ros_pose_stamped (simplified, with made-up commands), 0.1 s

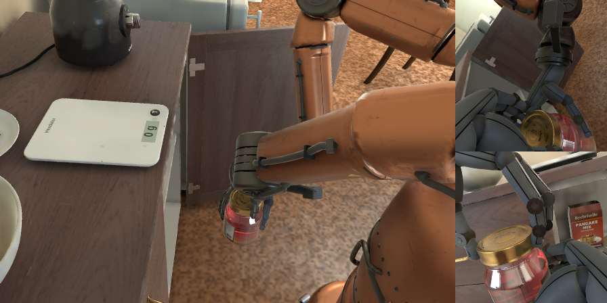R 420 -144 258, 35 82 -44, 92 -38 3, 61, tips 13 3 105, 17 76 105, 3 76 105, -11 75 102. L 417 -139 318, -1 1 -100, 6 100 1, 49, tips 19 -9 105, 17 -70 105, 2 -72 105, -11 -67 102. Camera 545 310 845, -13 -73 -67, -99 11 7
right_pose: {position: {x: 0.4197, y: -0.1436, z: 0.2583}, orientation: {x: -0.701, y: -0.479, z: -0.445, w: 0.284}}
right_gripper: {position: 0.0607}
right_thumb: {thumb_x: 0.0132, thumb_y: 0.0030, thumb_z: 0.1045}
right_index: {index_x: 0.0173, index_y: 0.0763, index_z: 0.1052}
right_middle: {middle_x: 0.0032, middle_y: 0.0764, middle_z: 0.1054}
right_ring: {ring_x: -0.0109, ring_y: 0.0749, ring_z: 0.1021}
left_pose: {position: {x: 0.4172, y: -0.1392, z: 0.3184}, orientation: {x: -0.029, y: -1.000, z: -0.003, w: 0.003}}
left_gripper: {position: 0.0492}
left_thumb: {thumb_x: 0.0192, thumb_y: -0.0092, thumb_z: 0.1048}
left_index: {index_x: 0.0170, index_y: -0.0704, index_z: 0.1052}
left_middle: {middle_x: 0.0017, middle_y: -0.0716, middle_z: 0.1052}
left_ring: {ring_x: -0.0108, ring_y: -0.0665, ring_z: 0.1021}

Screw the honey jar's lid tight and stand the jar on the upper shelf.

right_pose: {position: {x: 0.4196, y: -0.1438, z: 0.2590}, orientation: {x: -0.699, y: -0.481, z: -0.445, w: 0.286}}
right_gripper: {position: 0.0462}
right_thumb: {thumb_x: 0.0174, thumb_y: 0.0482, thumb_z: 0.0934}
right_index: {index_x: 0.0168, index_y: 0.0494, index_z: 0.1024}
right_middle: {middle_x: 0.0039, middle_y: 0.0622, middle_z: 0.1033}
right_ring: {ring_x: -0.0104, ring_y: 0.0692, ring_z: 0.1023}
left_pose: {position: {x: 0.4165, y: -0.1390, z: 0.3185}, orientation: {x: -0.033, y: -0.999, z: -0.003, w: 0.003}}
left_gripper: {position: 0.0345}
left_thumb: {thumb_x: 0.0148, thumb_y: -0.0521, thumb_z: 0.0898}
left_index: {index_x: 0.0168, index_y: -0.0442, index_z: 0.0998}
left_middle: {middle_x: 0.0034, middle_y: -0.0555, middle_z: 0.1021}
left_ring: {ring_x: -0.0098, ring_y: -0.0597, ring_z: 0.1011}
